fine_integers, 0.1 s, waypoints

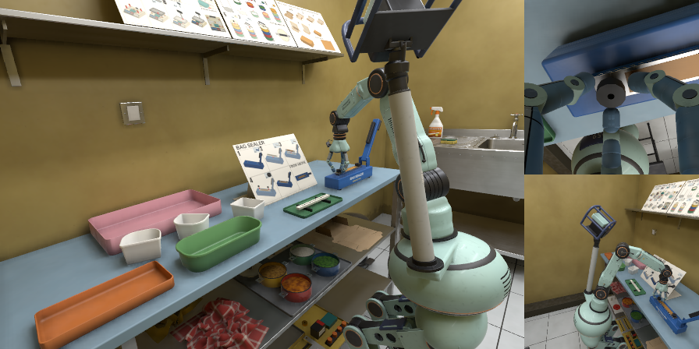R 386 -195 92, 0 0 -100, -77 -64 0, 36, tips 0 -26 147, 22 13 147, -22 12 146. Base. Camera -306 971 435, 71 -66 -25, -69 -72 -7
38621,-19531,9151,-28447,13290,-22,3551,0,-2609,14697,2235,1283,14680,-2216,1241,14647,0,0,0

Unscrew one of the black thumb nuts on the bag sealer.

38611,-19480,9186,-28451,13281,-22,3547,0,-2606,14701,2220,1283,14685,-2157,1161,14632,-60,-27,0
